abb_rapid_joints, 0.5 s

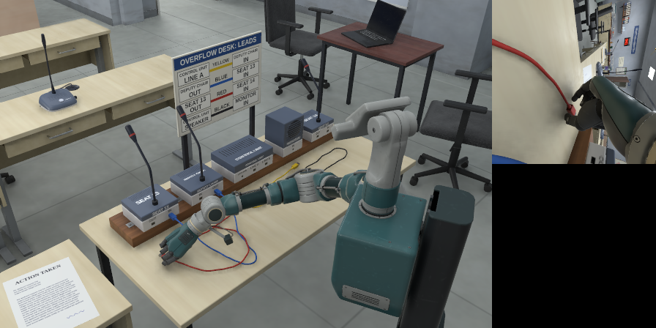R joints 52 36 -67 80 71 -34 -66, 666 -66 14, 62 -4 -79, 6 100 -1, 18, tips 15 24 124, 15 70 126, 7 44 74, -10 40 66, -21 39 60. Torso joints 651. Base. Camera -28 891 1128, 34 -77 -55, -91 -41 0
MoveAbsJ [52.4,35.6,-67.0,79.6,71.0,-33.7,-66.4], vmax, fine, tool0;
g_MoveTo 17.7;
Set_thumb [15.1,24.1,124.2];
Set_index [14.8,69.9,125.6];
Set_middle [6.6,43.7,73.7];
Set_ring [-9.8,39.8,65.8];
Set_little [-21.1,39.4,59.5];
Set_torso [651.0];
Set_base [0.0,0.0,0.0];

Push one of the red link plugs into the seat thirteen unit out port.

MoveAbsJ [52.7,35.3,-66.9,79.0,71.4,-34.0,-66.8], vmax, fine, tool0;
g_MoveTo 5.7;
Set_thumb [15.2,31.4,124.2];
Set_index [15.9,58.6,125.8];
Set_middle [6.5,43.2,73.6];
Set_little [-20.8,39.4,59.6];
